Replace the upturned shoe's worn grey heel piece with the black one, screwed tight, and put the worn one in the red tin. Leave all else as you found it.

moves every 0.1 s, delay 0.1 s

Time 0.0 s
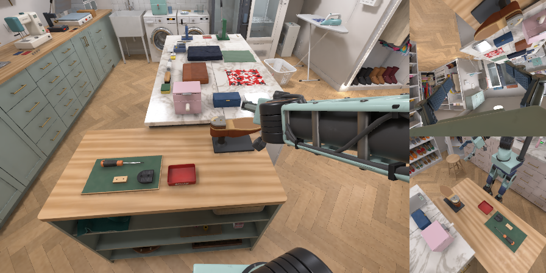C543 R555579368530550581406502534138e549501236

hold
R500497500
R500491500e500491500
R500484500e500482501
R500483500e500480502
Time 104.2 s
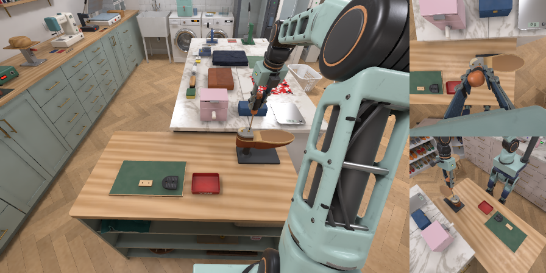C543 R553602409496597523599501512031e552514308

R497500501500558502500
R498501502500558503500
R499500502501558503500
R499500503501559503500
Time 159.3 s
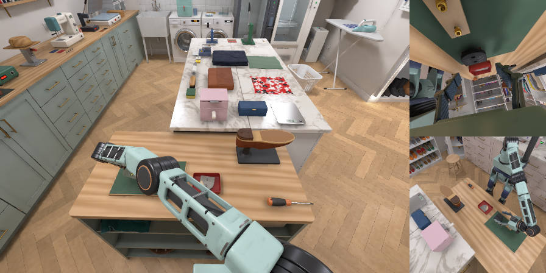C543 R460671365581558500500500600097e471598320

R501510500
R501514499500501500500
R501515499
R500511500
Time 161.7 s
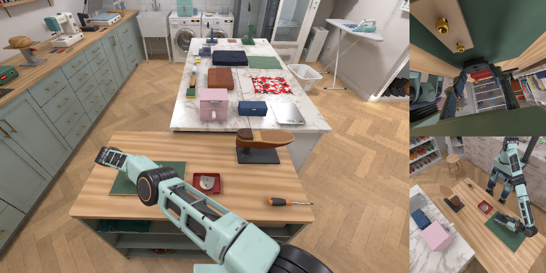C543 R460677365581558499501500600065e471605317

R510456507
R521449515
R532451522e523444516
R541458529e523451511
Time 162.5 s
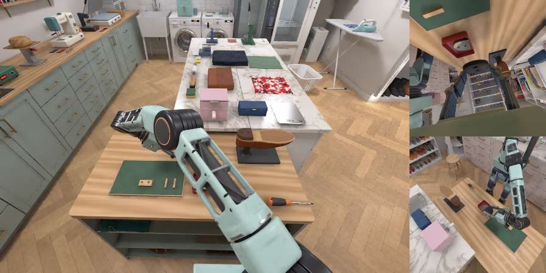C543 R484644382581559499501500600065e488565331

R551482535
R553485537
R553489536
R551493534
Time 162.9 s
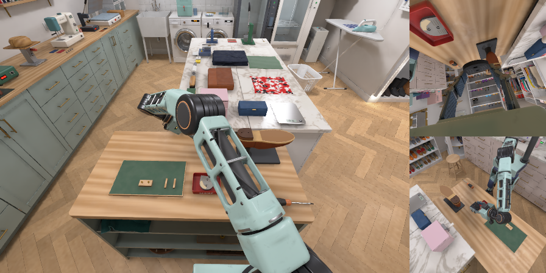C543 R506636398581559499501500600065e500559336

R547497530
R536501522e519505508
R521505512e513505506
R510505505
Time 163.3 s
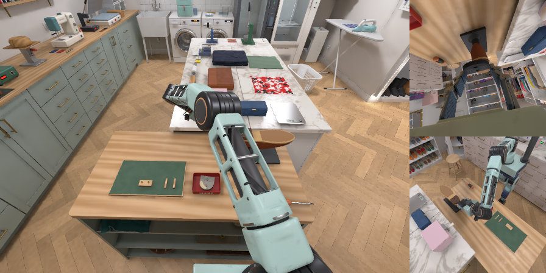C543 R526635411581559499501500600065e510561341

R504504502
hold
hold
hold
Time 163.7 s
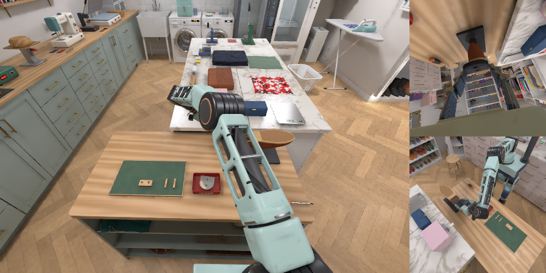C543 R529636413581558499501500600065e512562342

hold
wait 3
R505498500
R514497500
R532499499500499500500
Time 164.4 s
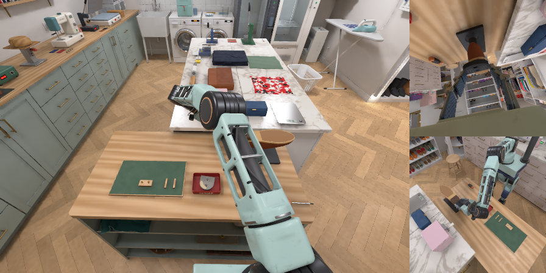C543 R531636413581558500500500600065e512561341

R546503498
R541508499
R526512500
R512511500
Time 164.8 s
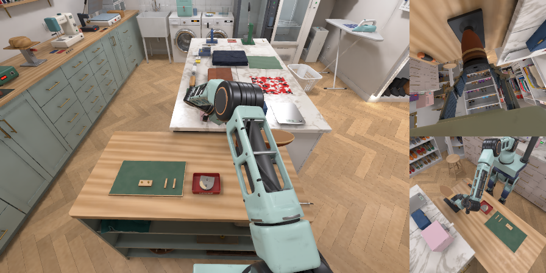C543 R547638413581559500500500600065e520555342

R503507500
hold
hold
R499502500500500500511
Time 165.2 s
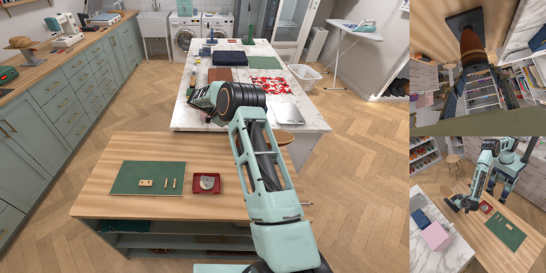C543 R549640413581558500500500600065e522556342

R499501500500500500525
R500500500
hold
hold
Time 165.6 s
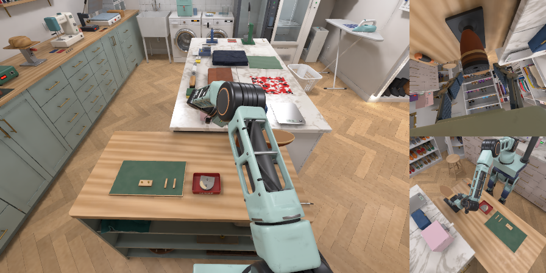C543 R549640413581558500500500600090e522556342

R499499500
R499495500
R497489499
R485481494500500501500
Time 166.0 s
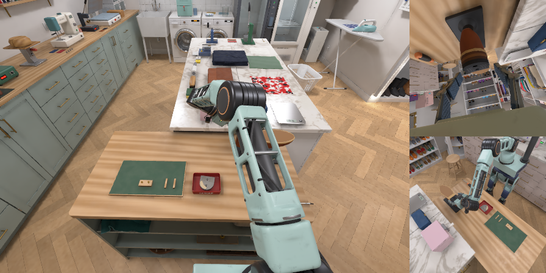C543 R549639412581558500500500600090e522555342

R469476488500500502491
R452484481500500506500
R442495478500500509483e489486491
R439502477500501512500
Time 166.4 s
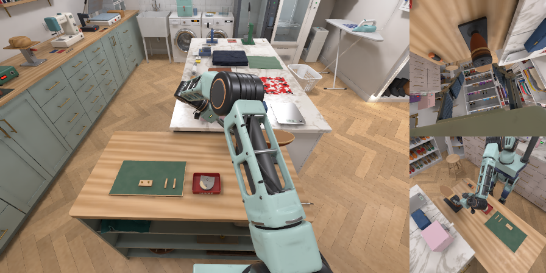C543 R533631406577563501499500600079e518548338

R438506477500501515488
R437508476500500516500
R438509476500500516488
R439510477500501516500
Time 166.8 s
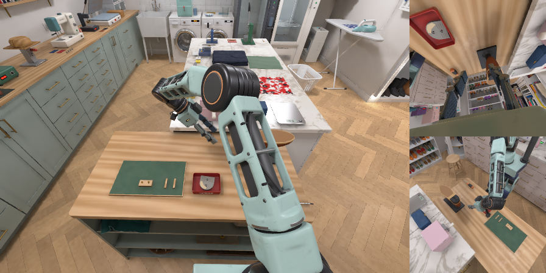C543 R506634395562578501499499600061e514543334

R439512477500501516487
R439514477500500516500e496499498
R439515477500500516488
R441517478500500516500
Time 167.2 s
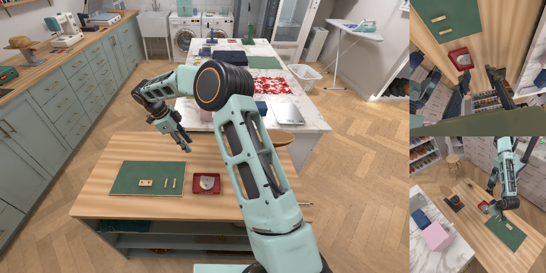C543 R479639385542591501500499600043e511541331

R440519478499500517488
R441521478500500517500
R441523479500500516489
R443528479500500515500
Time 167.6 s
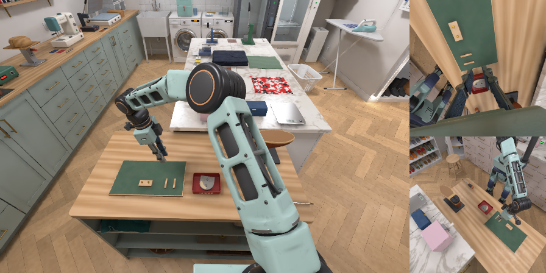C543 R453647374519598500500500600025e507542331

R446533481500500514500
R455539483500500511500e487523506
R465541488500500507500e485527506
R481535494500500504500e489521505
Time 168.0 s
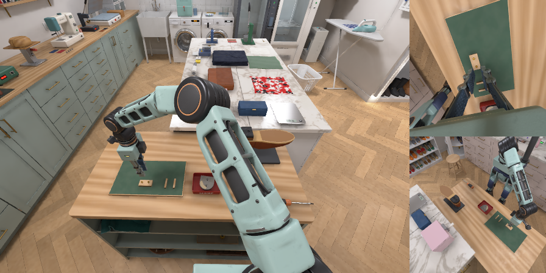C543 R431662366503600499500501600020e501549332

R493526497e493515504
R500515501501500501500e499507502
R501507501
R501503500
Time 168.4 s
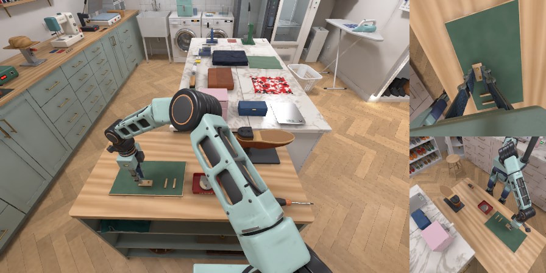C543 R428672364500600500501500600020e497557333

hold
hold
hold
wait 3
R500506500
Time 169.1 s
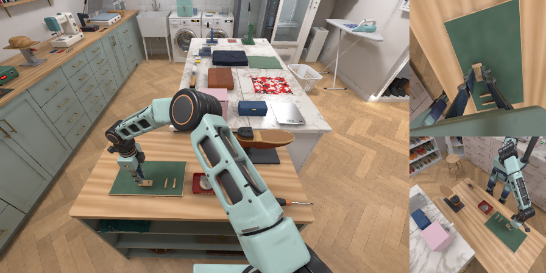C543 R428672364500600500501500600020e497557334

R499512500
R499513500
R499509500
hold
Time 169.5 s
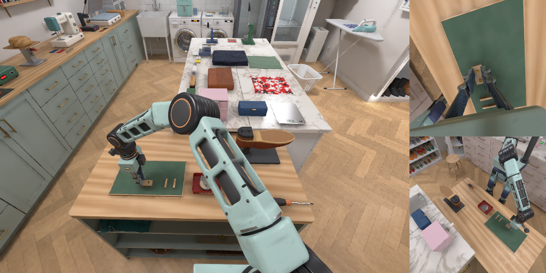C543 R428676364500600500501500600020e496559334

hold
R500500500500500500480
hold
hold
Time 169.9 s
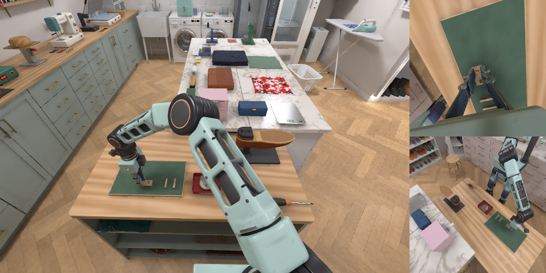C543 R428677364500600500501500600013e496560334

hold
hold
hold
R500495500
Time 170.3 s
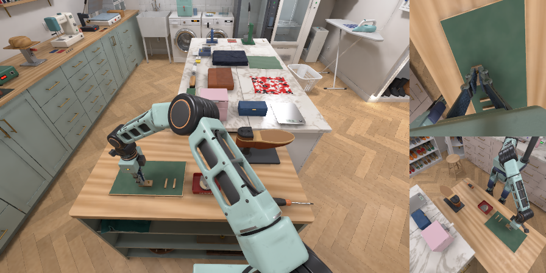C543 R428677364500600500501500600008e496560334

R501487500
R507471502500499500500
R515457506500497500500
R529452512499493500500
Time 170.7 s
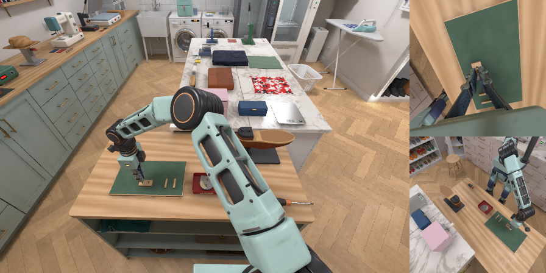C543 R430668365500600500499500600008e498555333

R541455516499489499500
R548463519499485499500e544477502
R552468521499482499500
R555473522499482500500
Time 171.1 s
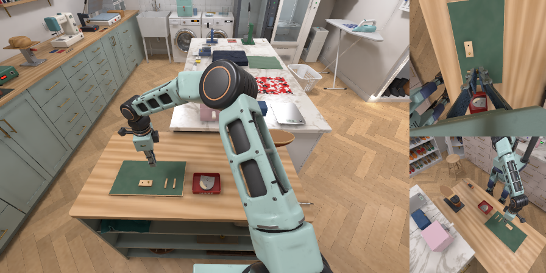C543 R448650373500600500480500598008e514542333

R556476522500482500500
R558478523500482499500
R559480523499482499500
R557484523499482499500
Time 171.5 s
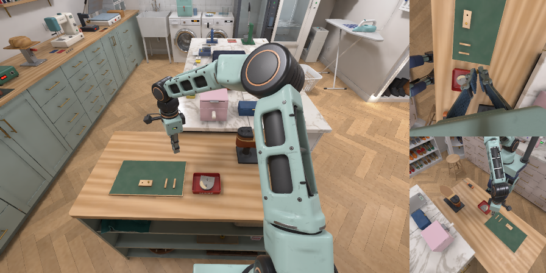C543 R472639383500600500454500589008e533535332

R557485523500482499500e538499496
R559486523500481500500
R560487524500481500500
R560489524500482499500
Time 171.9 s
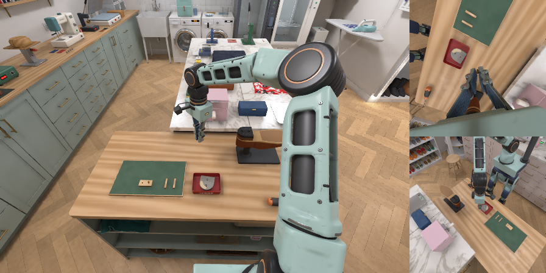C543 R498633393499600500432500573008e550534330

R560491524500482499500
R560493523500482500500
R560495523500483500500e526515500
R558499523500487499500e522517502
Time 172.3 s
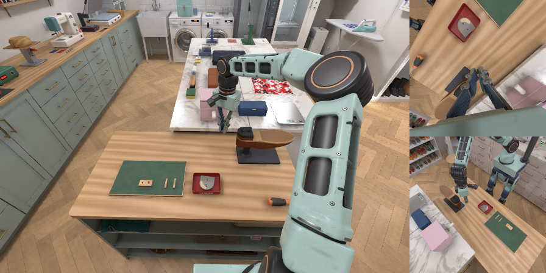C543 R524629404499600500415499552008e563537329

R555504522500491499500e518518504
R538509515
R521513508
R507511503501499499500
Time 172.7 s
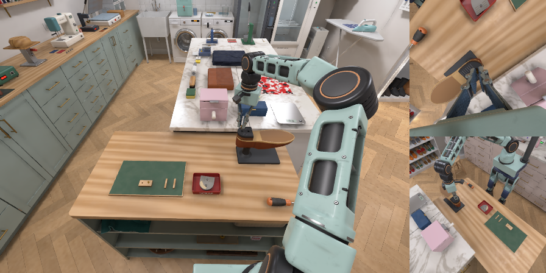C543 R544631412499600499409500542008e571545330

R501506502
hold
R499501500
hold
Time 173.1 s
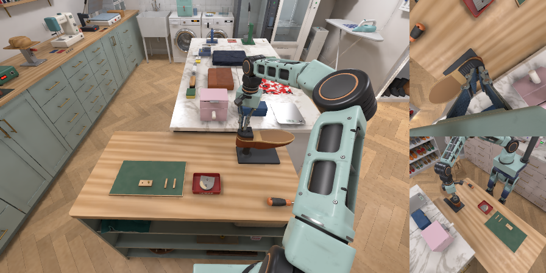C543 R545634413500600500409500541008e572546331

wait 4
R500502499
R499505499
R499507499
R500507500
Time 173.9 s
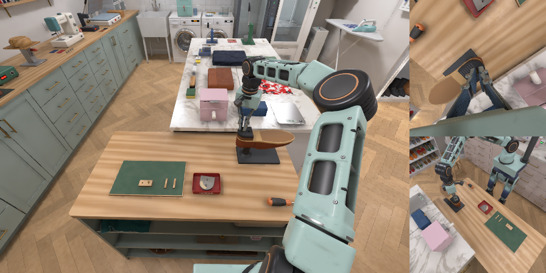C543 R545635413500600500409500541008e572547331

R500507500
R500507500
R500505500
hold
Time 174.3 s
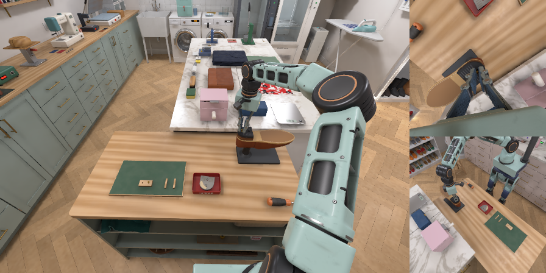C543 R545638413500600500409500541008e572548332

hold
R500501501500512500500
R500501500500526500500
R500501500500540500500
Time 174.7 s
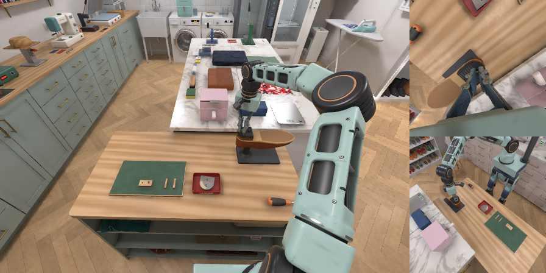C543 R545638413500600500412500548008e572547332

R500501500500551500500e492494500
R500501500500555500500
R500501500500556500500
R500501500500557500500
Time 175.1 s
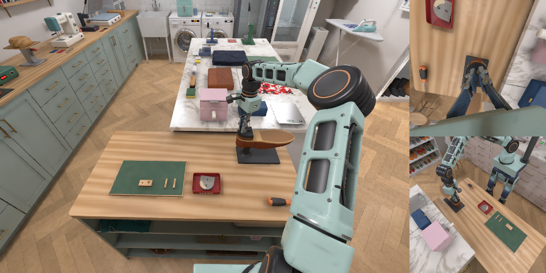C543 R545638413500600500464500593008e569544331

R500501500500557500500
R500501500500557500500e489493500
R500501500500556499500
R500501500500557500500
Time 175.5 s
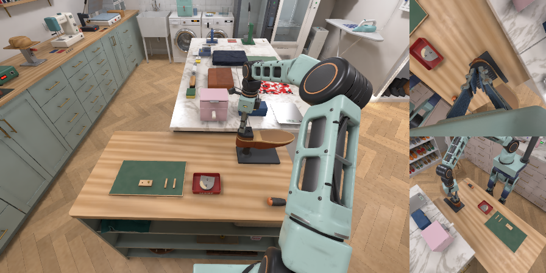C543 R545638413499600500548500588008e563540331

R500501500500558500500
R500501500500557500500e489496501
R500501500500556500500
R500501500500557500500
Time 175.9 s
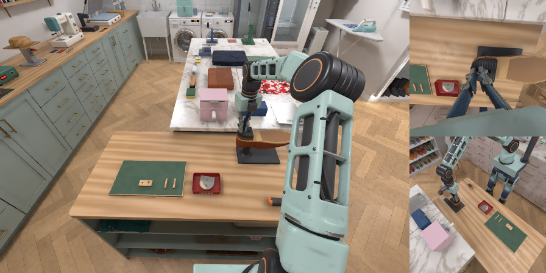C543 R545638413500600500598500522008e558538331

R500501500500557500500
R500501500500556500500
R500501500500556500500
R500501500500557500500
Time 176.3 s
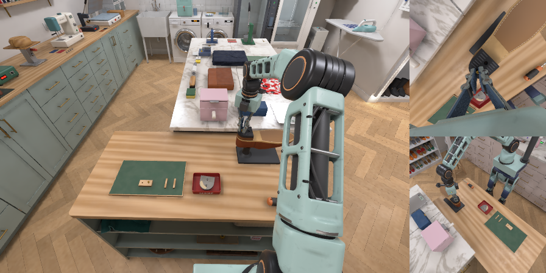C543 R545638413500600500580500440008e552536331

R500501500500556500500e488498501
R500501500500556500500
R500501500500557500500
R499501500500558500500
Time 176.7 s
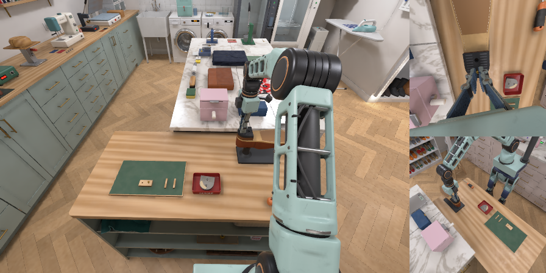C543 R545638413499600500507500400008e546535331

R499501500500556499500
R499501500500556499500e488500501
R500501500500554500500
R500501501501545500500
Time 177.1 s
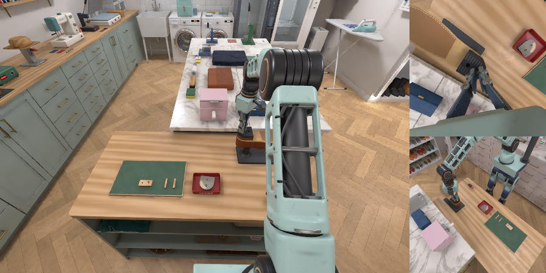C543 R545638413500600500428500430008e540534332

R500501501500532500500
R499501501500517500500
hold
hold
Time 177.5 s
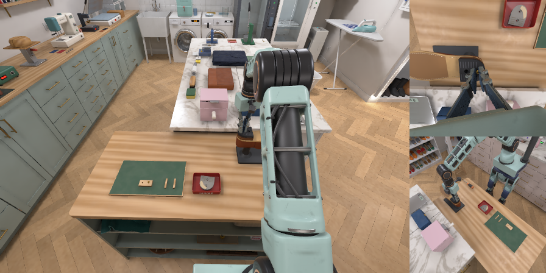C543 R545638413500600500404500474008e536535332

R500499500
R501497500
hold
hold
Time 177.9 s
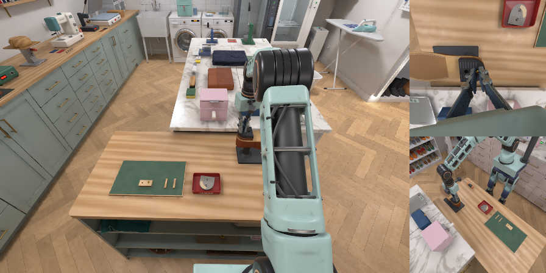C543 R545638412500600500404500474008e536535332

R501498500
R501499500500500500512
R501500500
hold
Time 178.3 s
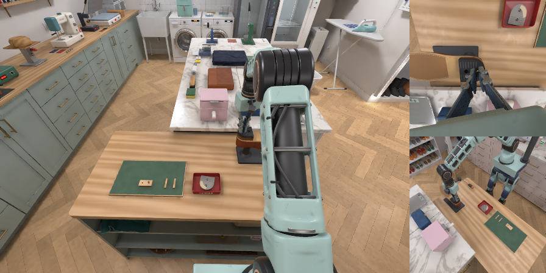C543 R545638412500600500404500474009e537535332

hold
R499500500
R499495500
R497489499500499500500
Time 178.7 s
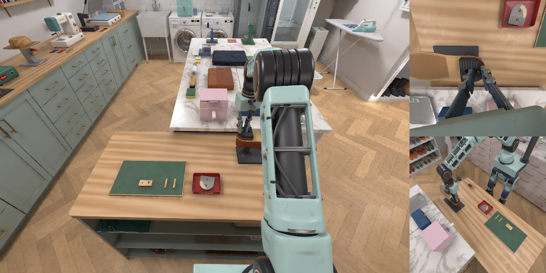C543 R545638413500600500404500474020e537535332

R485481493500495500500
R470477487500489500500
R455484482500474499500
R448495478500458499500
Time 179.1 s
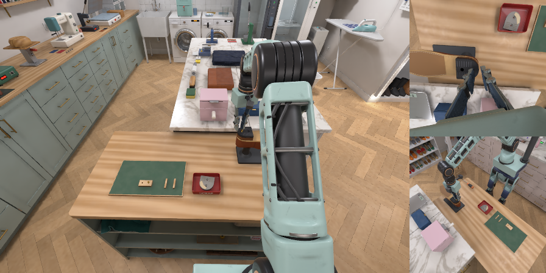C543 R539631410500600500406500466020e534529328

R450503479499449500500
R455504481499446500500
R457505482499446500500e499494494
R456506482500445500500
